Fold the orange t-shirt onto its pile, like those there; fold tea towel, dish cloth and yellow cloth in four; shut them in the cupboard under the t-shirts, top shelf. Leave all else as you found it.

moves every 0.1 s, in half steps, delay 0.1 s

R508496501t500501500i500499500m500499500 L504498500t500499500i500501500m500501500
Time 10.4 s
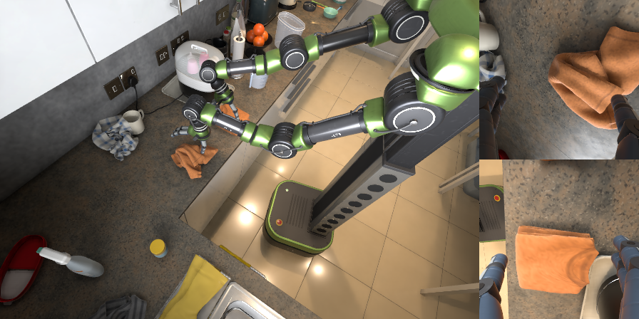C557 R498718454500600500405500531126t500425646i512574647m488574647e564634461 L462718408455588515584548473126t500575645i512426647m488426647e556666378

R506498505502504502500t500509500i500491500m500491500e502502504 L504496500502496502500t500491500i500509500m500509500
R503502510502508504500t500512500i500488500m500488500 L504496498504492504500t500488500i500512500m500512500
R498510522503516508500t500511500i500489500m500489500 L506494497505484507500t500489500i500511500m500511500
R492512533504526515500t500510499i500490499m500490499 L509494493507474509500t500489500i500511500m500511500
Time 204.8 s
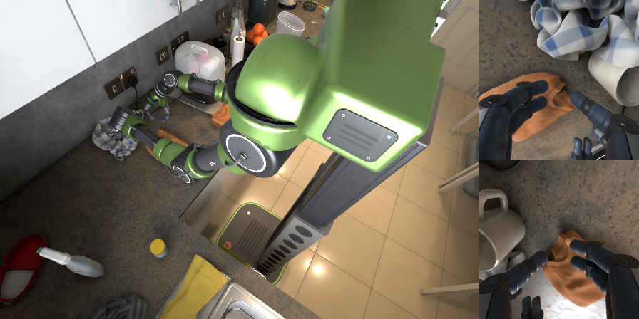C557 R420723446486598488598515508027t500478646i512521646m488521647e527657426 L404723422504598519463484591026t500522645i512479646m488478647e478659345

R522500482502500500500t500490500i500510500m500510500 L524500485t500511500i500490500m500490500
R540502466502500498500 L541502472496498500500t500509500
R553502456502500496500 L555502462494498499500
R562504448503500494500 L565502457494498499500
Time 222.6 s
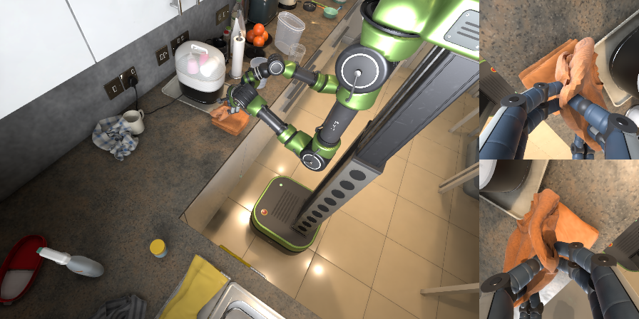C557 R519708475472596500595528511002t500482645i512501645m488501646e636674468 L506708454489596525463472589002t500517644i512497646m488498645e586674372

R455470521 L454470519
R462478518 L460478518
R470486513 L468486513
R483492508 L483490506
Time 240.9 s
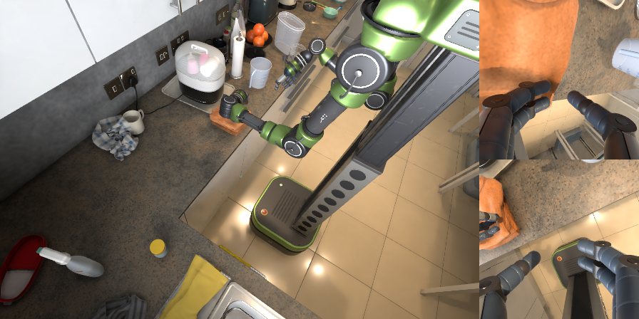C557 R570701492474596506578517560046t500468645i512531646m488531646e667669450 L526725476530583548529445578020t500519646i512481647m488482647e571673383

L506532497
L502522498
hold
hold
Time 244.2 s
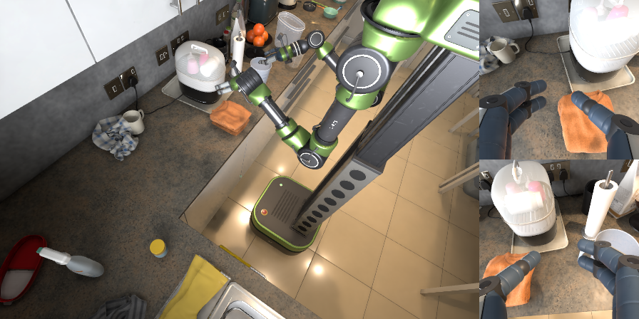C557 R544673505432559543554501584046t500468645i512531646m488531646e662671456 L496677454437565542566517573030t500524646i512476647m488477647e584674373

hold
hold
L502498498
hold
B501502500
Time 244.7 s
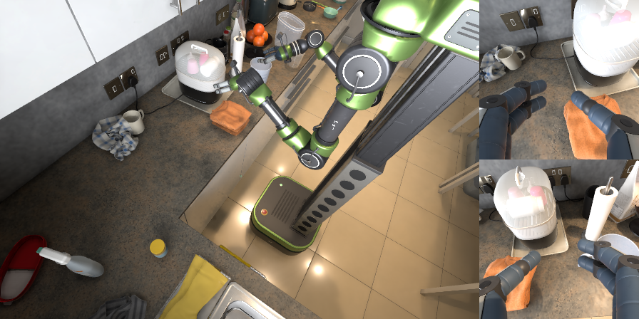C557 R543672506431558544554500584046t500468645i512531646m488531646e661672456 L495676454434562542566520573030t500524646i512476647m488477647e585674373

B503510500
B506522500
R497500494502500500500 B510534500
B513543499
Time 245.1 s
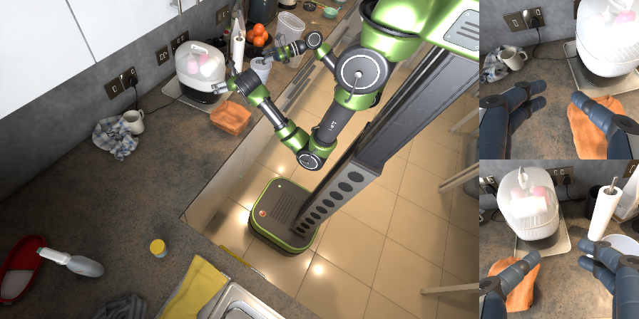C557 R540672503431558543554501584046t500468645i512531646m488531646e658672454 L492675451434562542565521573030t500524646i512476647m488477647e581674370

B516552499
B518558500
B519561500
B518561499
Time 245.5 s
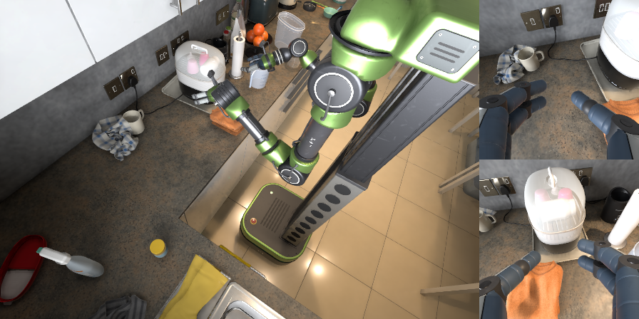C557 R520672486431557544554500584046t500468645i512531646m488531646e641672439 L472676434434562542565520573030t500524646i512476647m488477647e565674356

R504498500 B518559499
B516555500
B514548500
B512539499
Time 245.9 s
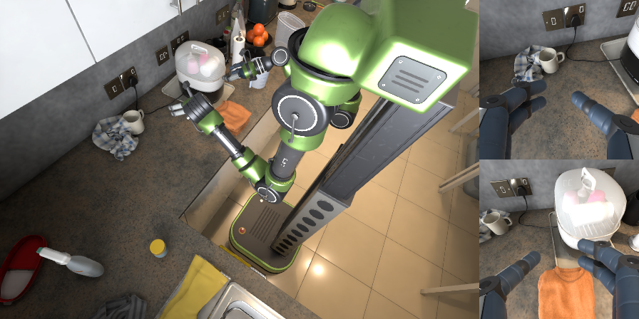C557 R501672469431557544554500584046t500468645i512531646m488531646e621671422 L453676417434562542566520573030t500524646i512476647m488477647e544674339

B509529499
B505517500
hold
B500500500
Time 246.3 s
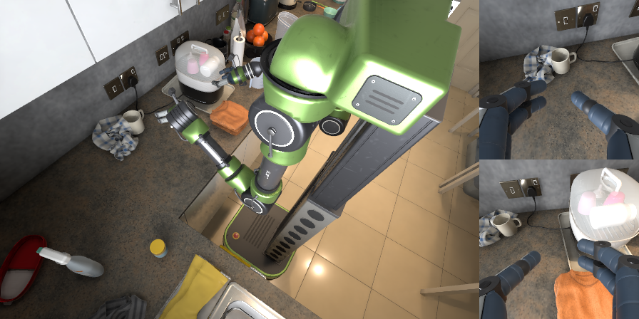C557 R492672462431557545554500584046t500468645i512531646m488531646e611671413 L444676410434562543566520573030t500524646i512476647m488477647e534674330

B500501500
B501503500
B502504500
B502505500
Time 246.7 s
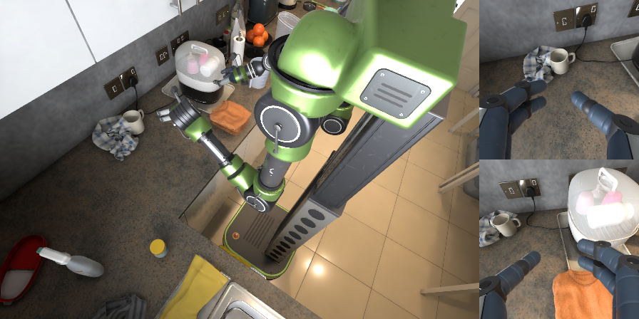C557 R493672463431557544554500584046t500468645i512531646m488531646e611671412 L445675411434562542566521572030t500524646i512476647m488477647e534674329

B502506500
B502507500
B502507500
B502508500
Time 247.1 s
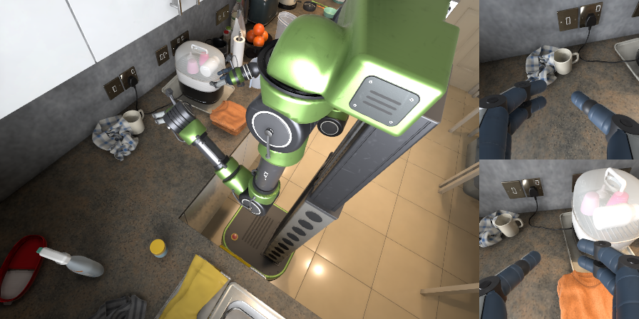C557 R490672460431557544554500584046t500468645i512531646m488531646e609672411 L441676408434562542566520573030t500524646i512476647m488477647e531674328

L504498500 B502508500
B503509500
B503509500
B503510500
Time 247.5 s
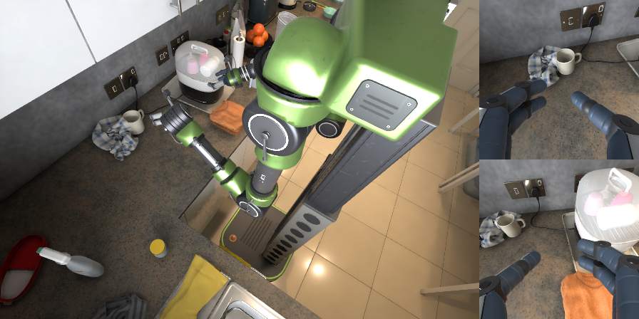C557 R488672458431557544554500584046t500468645i512531646m488531646e606672409 L439675406434562542566520573030t500524646i512476647m488477647e529674325

B503510500
B503511500
B503511500
B503511500
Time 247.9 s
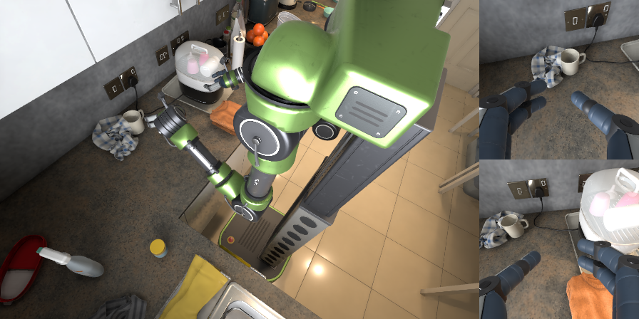C557 R484672455431557544554500584046t500468645i512531646m488531646e602672406 L436676403434562542566520573030t500524646i512476647m488477647e525674322

B503510500
B503510499
B503509499
B503509500
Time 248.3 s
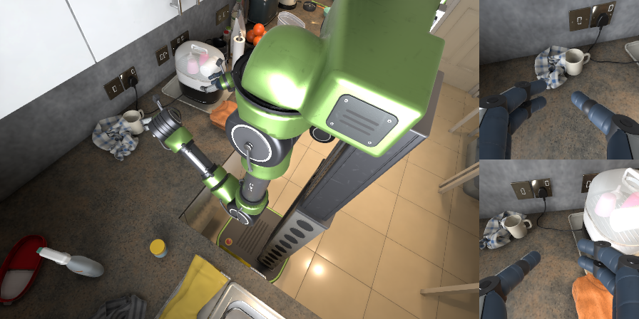C557 R481672452431557544554500584046t500468645i512531646m488531646e599672402 L432676400434562543566520572030t500524646i512476647m488477647e522674319

B503509500
B503509500
B502508500
B502507500
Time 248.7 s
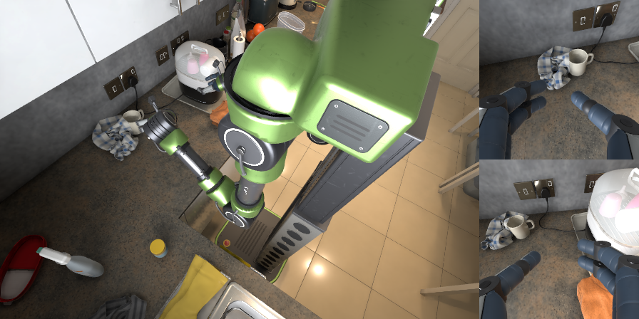C557 R477672450431557544554500584046t500468645i512531646m488531646e596672400 L429676398434562542566520572030t500524646i512476647m488477647e519674317

B502506500
B502505500
B501504500
hold
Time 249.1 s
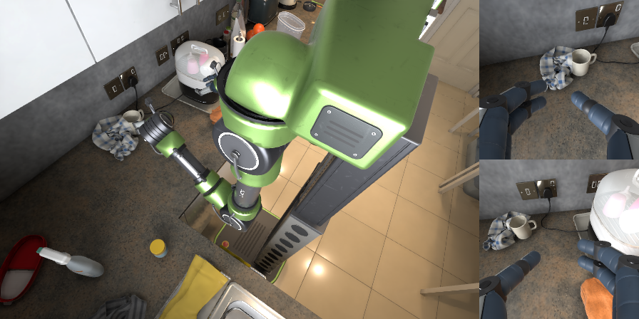C557 R475672448431557544554500584046t500468645i512531646m488531646e594672398 L427676396434562543566520572030t500524646i512476647m488477647e517674315

B500502500
hold
hold
B501501500
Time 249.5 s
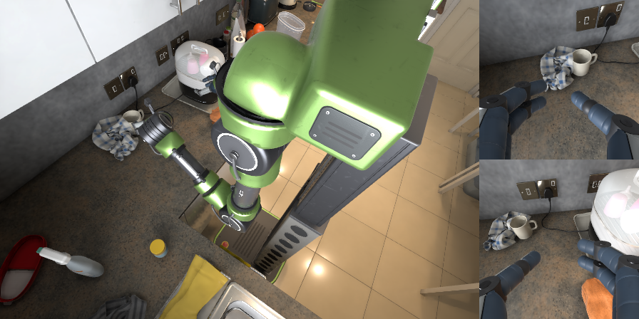C557 R475672447431557544554500584046t500468645i512531646m488531646e593672397 L427675396434562543566520572030t500524646i512476647m488477647e516674314

hold
B501502500
B501503500
B501504500
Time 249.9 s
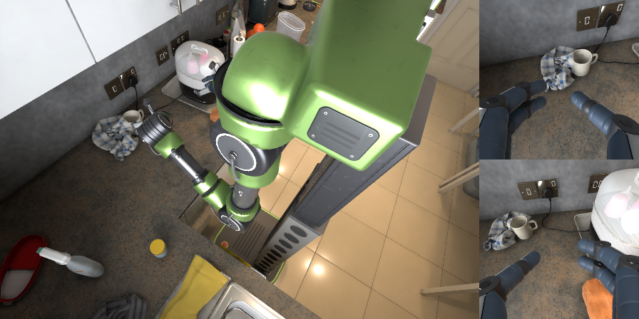C557 R474672447431557544554500584046t500468645i512531646m488531646e593672397 L426676395434562542566520572030t500524646i512476647m488477647e515674314

B501505500
B501505500
B502505500
B502505500
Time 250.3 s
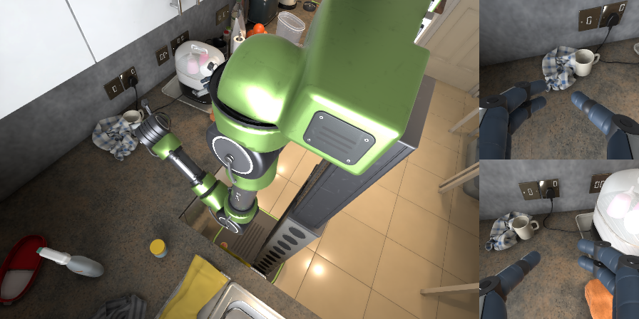C557 R473672446431557544554500584046t500468645i512531646m488531646e591672396 L425675394434562543566520572030t500524646i512476647m488477647e514674313

B501505500
B501504500
B501504500
B501504500
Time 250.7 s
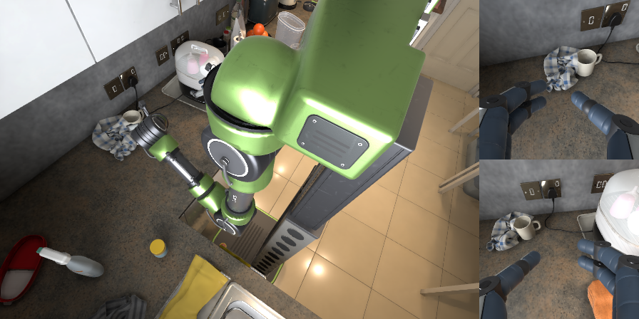C557 R471672444431557544554500584046t500468645i512531646m488531646e590672395 L423676393434562542566520573030t500524646i512476647m488477647e512674312

B498495500
B496489500
hold
hold
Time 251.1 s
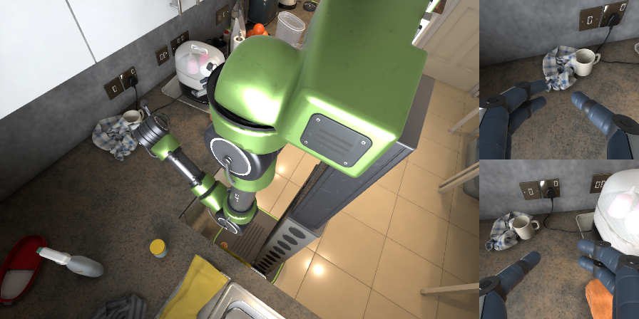C557 R473672446431557544554500584046t500468645i512531646m488531646e591672396 L425676394434562543566520573030t500524646i512476647m488477647e514674313

hold
hold
hold
hold
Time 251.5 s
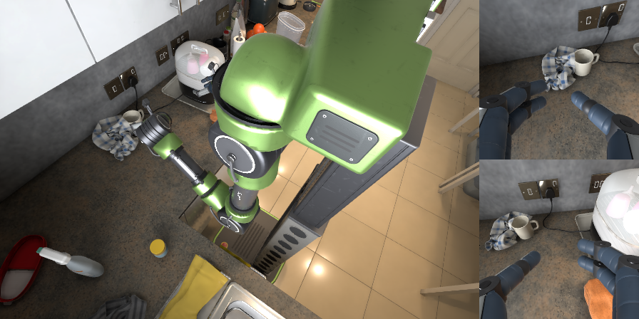C557 R474672446431557544554500584046t500468645i512531646m488531646e592672396 L425676394434562542566520573030t500524646i512476647m488477647e515674313

hold
hold
hold
hold
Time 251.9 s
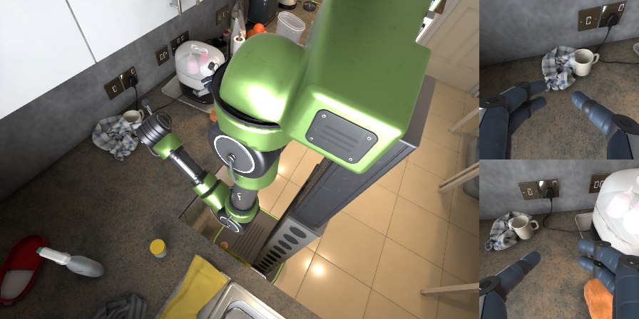C557 R474672446431557544554500584046t500468645i512531646m488531646e592672396 L426675394434562542566520572030t500524646i512476647m488477647e515674313

hold
hold
hold
hold
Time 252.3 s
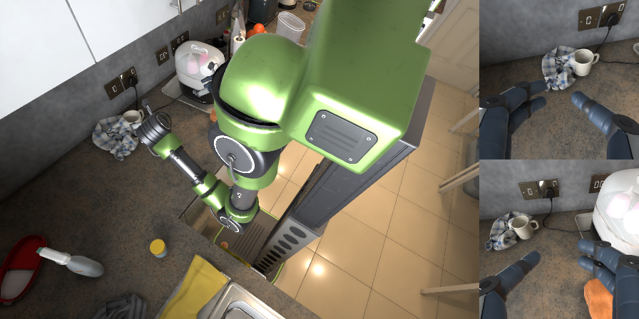C557 R474672446431557544554500584046t500468645i512531646m488531646e592672396 L425676394434562542566520573030t500524646i512476647m488477647e515674313

hold
hold
B499498500
B499495500
B499494500
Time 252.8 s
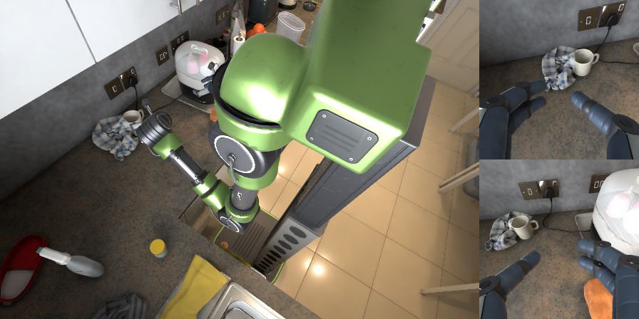C557 R474672446431557544554500584046t500468645i512531646m488531646e592672397 L426676394434562542566520573030t500524646i512476647m488477647e515674313

hold
R504502502 L504502502 B500502500
R500514498e500514500 L500514498e500514500
R497530494e500532500 L497532494e500532500
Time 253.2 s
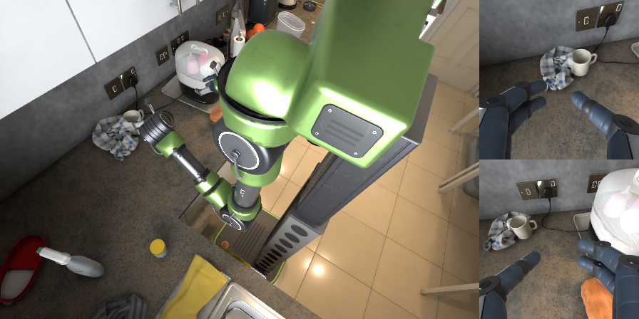C557 R475672448431557544554500584046t500468645i512531646m488531646e593672397 L427675396434562542566521572030t500524646i512476647m488477647e516674314

R499548492e502546500 L499550492e502546498
R502560498e504550498 L502560498e504552496
R506560503e504550498 L506558503e504552498
R506554503e500550500 L506552503e500552500
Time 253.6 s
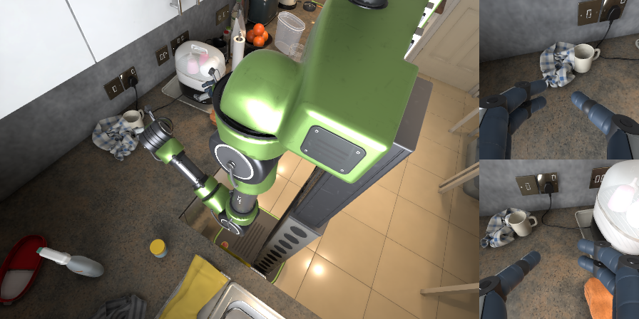C557 R474680446431557544554500584046t500468645i512531646m488531646e593678397 L426683395434562543566520573030t500524646i512476647m488477647e516681314

R504548500e500552500 L504548500e500552500
R500546498e498552502 L500546498e498552502
R500536496e496552504 L500536496e494550503
hold
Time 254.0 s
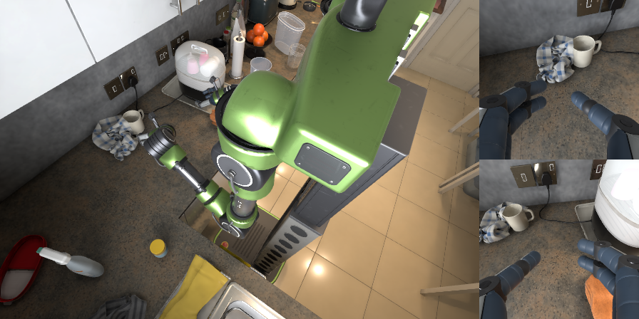C557 R475690447431557544554500584046t500468645i512531646m488531646e593687397 L426693395434562542566520573030t500524646i512476647m488477647e516690314

hold
L502498500
hold
hold
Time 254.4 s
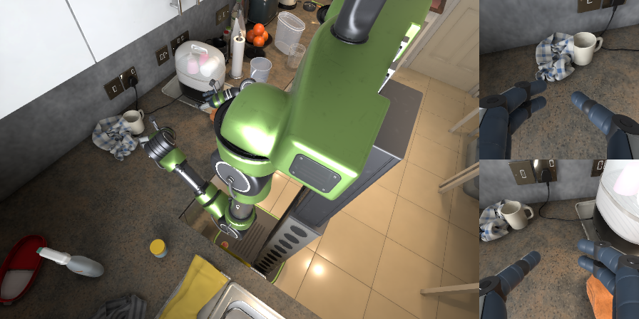C557 R475692447431557544554500584046t500468645i512531646m488531646e593691397 L426695395434562542566520573030t500524646i512476647m488477647e515694314

hold
L494504501496504502500t500496500i500505500m500504500
L483508504489510505500t500492497i500506498m500506498
L471514507481518508500t500497500i500503500m500503500
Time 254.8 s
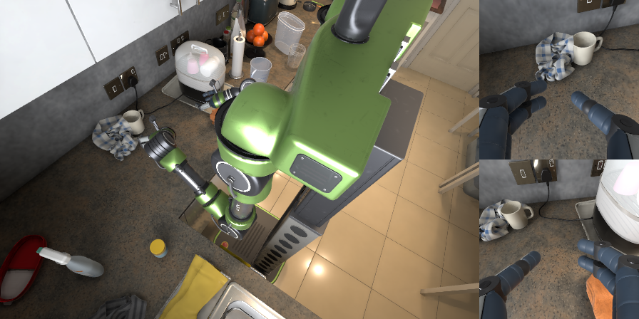C557 R475692447431557544554500584046t500468645i512531646m488531646e593691397 L426696395434562542566521572029t500523646i512477647m488478647e515694314

L460518512475524509500t500493497i500506498m500506498
L454522513471526511500t500487495i500511497m500511497
L452522515471528511500t500502501i500499501m500499501
L452524513469528511500i500496502
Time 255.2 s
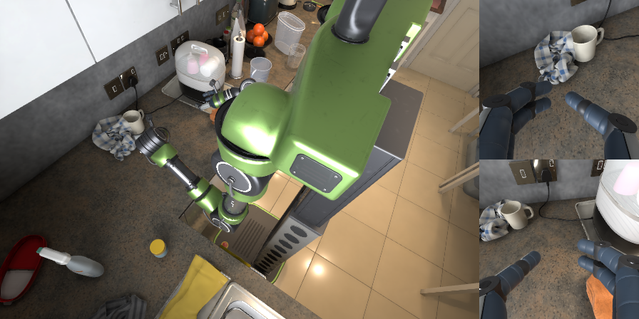C557 R475692447431557544554500584046t500468645i512531646m488531646e593691397 L419699397436564542573534559011t500514643i512485645m488485645e507694320

L452522515469528511500
L452522515469528511500
L452524515469528511500m500499500
L452526515471528511500
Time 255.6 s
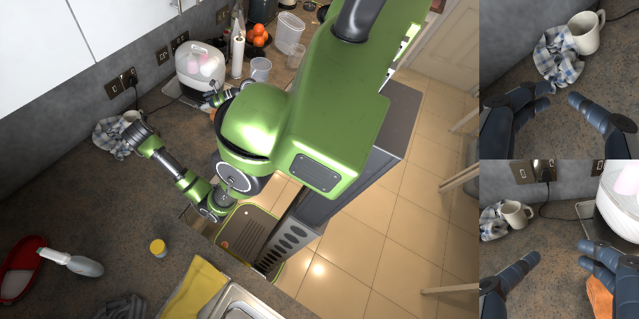C557 R475692447431557544554500584046t500468645i512531646m488531646e593691397 L410703400439568541579548538021t500520645i512482647m488482647e496692327

L454526515471528511500
L456528517471530511500
L456530517471530511500
L458532519471530509500
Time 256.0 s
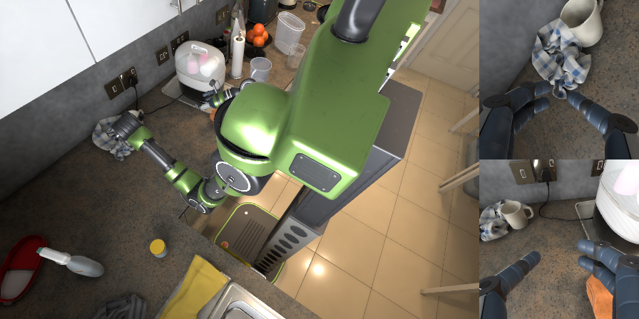C557 R475692447431557544554500584046t500468645i512531646m488531646e593691397 L402709403441571538580558514021t500520645i512482647m488481647e487688333

L458532519471530509500
L458532519471530509500
L458534519471532509500
L458534519473532507500
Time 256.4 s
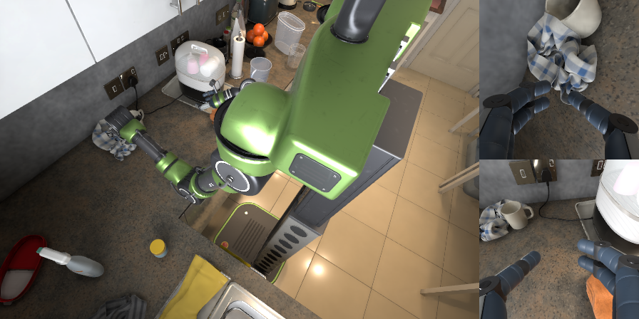C557 R475692447431557544554500584046t500468645i512531646m488531646e593691397 L394715406444575536577563488021t500520645i512482647m488481647e479684340

L460534518473530507500
L466528514477524508500
L477520512483518506500
L487510505490512503500
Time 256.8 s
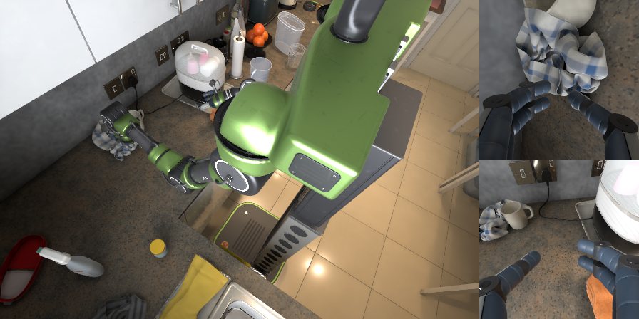C557 R475692447431557544554500584046t500468645i512531646m488531646e593691397 L386721410448578534569562464021t500520645i512482647m488481647e472678346

hold
hold
hold
hold
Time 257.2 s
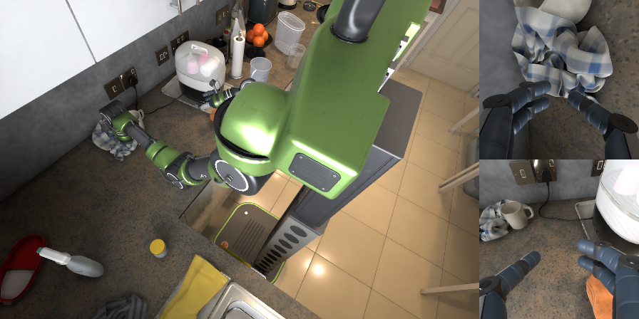C557 R475692447431557544554500584046t500468645i512531646m488531646e593691397 L384723410448579533566561457021t500520645i512482647m488481647e470676348

hold
L500498500
L500496500
hold
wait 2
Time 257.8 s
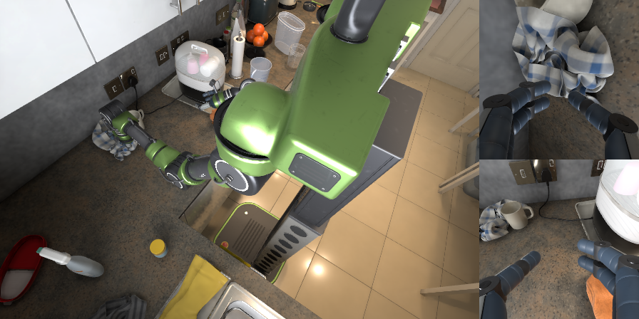C557 R475692447431557544554500584046t500468645i512531646m488531646e593691397 L384723411448579533566561457021t500520645i512482647m488481647e470676348

L496500500
L490504501
L482508502
L478512502
L474512503502498500500
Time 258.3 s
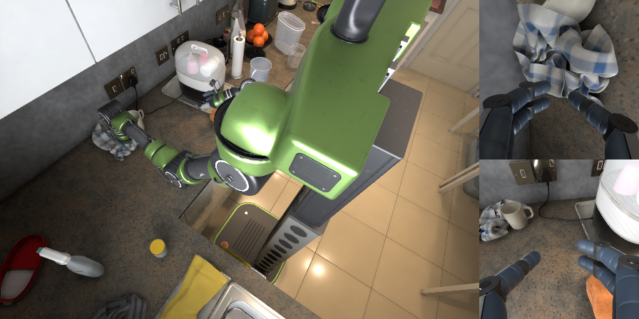C557 R475692447431557544554500584046t500468645i512531646m488531646e593691397 L382723411448579533566561457021t500520645i512482647m488481647e469675349

L471510505
L471510505
L471512505
L474514503
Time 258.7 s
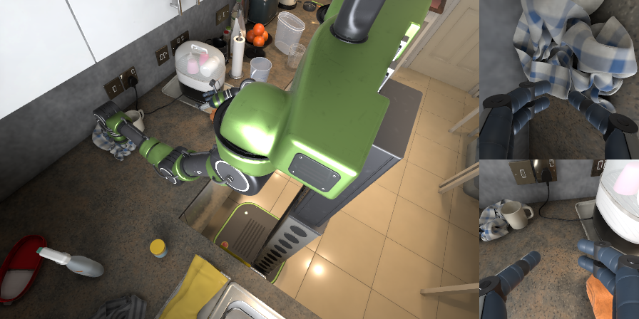C557 R475692447431557544554500584046t500468645i512531646m488531646e593691397 L377726412448579533567562458021t500520645i512482647m488481647e465672350

L477516504
L481520504
L485524504
L492528503
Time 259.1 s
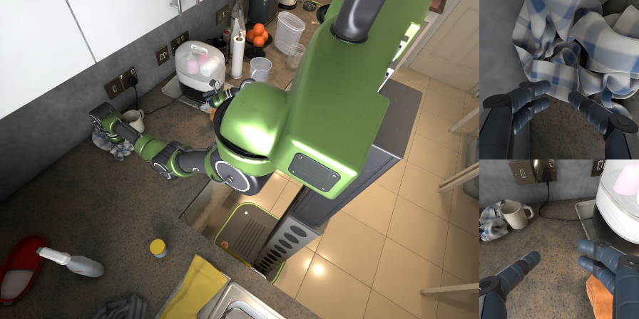C557 R475692447431557544554500584046t500468645i512531646m488531646e593691397 L372729413448579533567562458021t500520645i512482647m488481647e460667352

L494528501
L498524500
L500518500
L502510500
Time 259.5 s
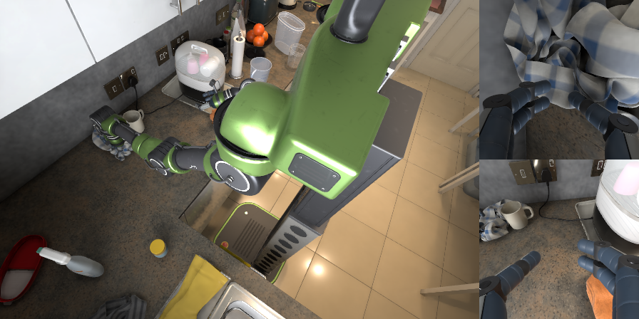C557 R475692447431557544554500584046t500468645i512531646m488531646e593691397 L370734414448579533567562458021t500520645i512482647m488481647e458665354

hold
L502500498
hold
hold
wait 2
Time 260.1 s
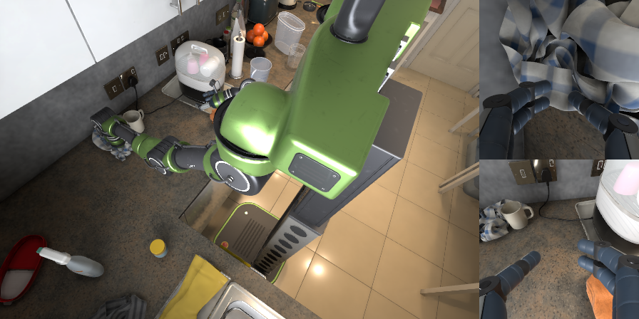C557 R475692447431557544554500584046t500468645i512531646m488531646e593691397 L370736414448579533567562458021t500520645i512482647m488481647e458664354

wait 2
L506496497
L511494495
L517494494
L519494494
L523500492
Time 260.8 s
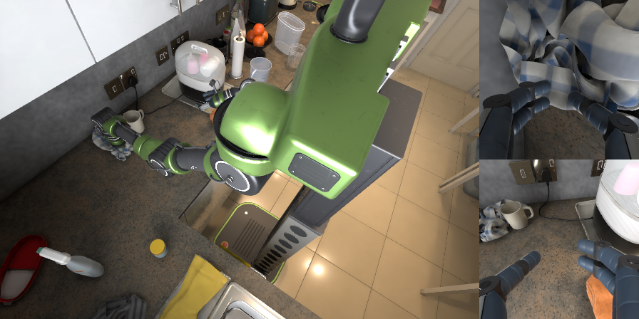C557 R475692447431557544554500584046t500468645i512531646m488531646e593691397 L372735413448579533567562458021t500520645i512482647m488481647e459666353

L521502494
L519506496
L512504497500502502500
hold
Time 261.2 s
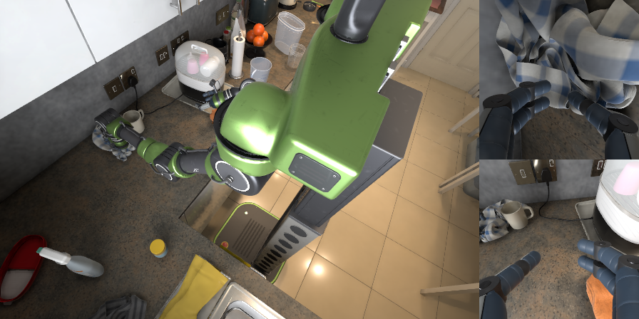C557 R475692447431557544554500584046t500468645i512531646m488531646e593691397 L375736412448579533567562458021t500520645i512482647m488481647e462669352

L506500499
hold
hold
hold
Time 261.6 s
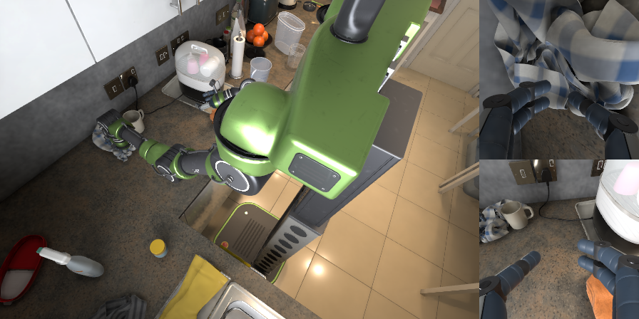C557 R475692447431557544554500584046t500468645i512531646m488531646e593691397 L376736412448578533566562458021t500520645i512482647m488481647e463670351

L502502498
L504504500
L506510501498498498500
L506512503
L503512506
